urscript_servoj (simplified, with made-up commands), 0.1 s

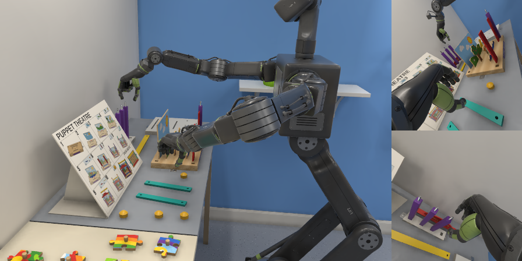R joints 82 28 -62 54 55 -66 23, 722 -248 1033, 7 1 -100, 100 1 7, 26, tips 15 18 124, 15 75 125, 6 43 74, -10 40 66, -21 39 59. L joints 93 63 -122 118 16 -4 61, 450 129 921, 25 -34 -90, -52 74 -43, 45, tips 15 -17 124, 21 -77 125, 4 -77 125, -12 -78 122, -27 -79 109. Torso joints 429. Base. Camera 260 1255 1413, 10 -94 -32, -99 -11 2
right: servoj([1.4253, 0.4887, -1.0825, 0.9384, 0.9564, -1.1436, 0.3938])
right: rq_move(185)
right: set_thumb([0.015, 0.018, 0.124])
right: set_index([0.015, 0.075, 0.125])
right: set_middle([0.006, 0.043, 0.074])
right: set_ring([-0.010, 0.040, 0.066])
right: set_little([-0.021, 0.039, 0.059])
left: servoj([1.6276, 1.0934, -2.1219, 2.0634, 0.2861, -0.0661, 1.0722])
left: rq_move(135)
left: set_thumb([0.015, -0.017, 0.124])
left: set_index([0.021, -0.077, 0.125])
left: set_middle([0.004, -0.077, 0.125])
left: set_ring([-0.012, -0.078, 0.122])
left: set_little([-0.027, -0.079, 0.109])
set_torso([0.429])
set_base([0.000, 0.000, 0.0000])

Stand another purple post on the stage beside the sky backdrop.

right: servoj([1.3968, 0.4480, -1.0846, 0.8558, 0.9343, -1.0669, 0.3668])
right: rq_move(184)
right: set_thumb([0.016, 0.018, 0.124])
right: set_ring([-0.010, 0.041, 0.065])
left: servoj([1.6270, 1.0943, -2.1209, 2.0649, 0.2857, -0.0668, 1.0720])
left: rq_move(134)
left: set_thumb([0.015, -0.016, 0.124])
left: set_index([0.021, -0.076, 0.125])
set_base([0.000, 0.000, 0.0001])
